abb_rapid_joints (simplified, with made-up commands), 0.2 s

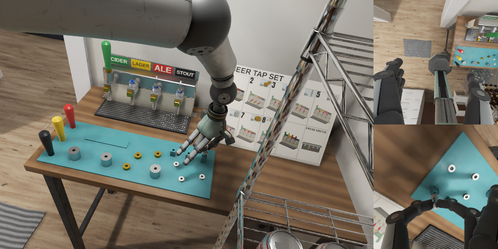R joints 77 58 -124 56 -50 19 -39, 478 -590 61, -4 3 -100, -71 71 5, 4, tips 0 -13 129, 23 102 129, 0 9 131, -23 100 132. L joints 143 19 -129 93 -71 49 -115, 536 144 543, 0 0 -100, 0 -100 0, 126, tips 0 76 145, 23 -74 147, 0 -74 147, -23 -74 147. Torso joints 897. Base. Camera -111 -552 671, 75 5 -66, 17 -98 12
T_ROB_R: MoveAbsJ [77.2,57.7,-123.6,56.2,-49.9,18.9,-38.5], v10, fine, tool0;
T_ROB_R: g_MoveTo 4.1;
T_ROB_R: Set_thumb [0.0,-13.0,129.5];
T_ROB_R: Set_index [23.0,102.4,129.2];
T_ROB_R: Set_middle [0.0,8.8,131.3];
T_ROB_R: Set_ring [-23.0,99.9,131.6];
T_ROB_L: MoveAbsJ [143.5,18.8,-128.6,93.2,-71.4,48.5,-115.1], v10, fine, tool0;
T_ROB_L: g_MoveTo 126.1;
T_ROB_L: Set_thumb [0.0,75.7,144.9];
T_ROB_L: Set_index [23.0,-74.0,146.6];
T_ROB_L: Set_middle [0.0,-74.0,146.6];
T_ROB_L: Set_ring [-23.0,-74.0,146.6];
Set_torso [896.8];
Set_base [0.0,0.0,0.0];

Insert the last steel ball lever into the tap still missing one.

T_ROB_R: MoveAbsJ [77.1,57.7,-123.6,56.1,-49.9,18.9,-38.5], v10, fine, tool0;
T_ROB_R: g_MoveTo 0.0;
T_ROB_R: Set_thumb [0.0,-9.2,125.9];
T_ROB_R: Set_index [23.0,97.4,133.2];
T_ROB_R: Set_middle [0.0,0.8,125.7];
T_ROB_R: Set_ring [-23.0,98.9,132.1];
Set_base [0.1,0.0,0.0];
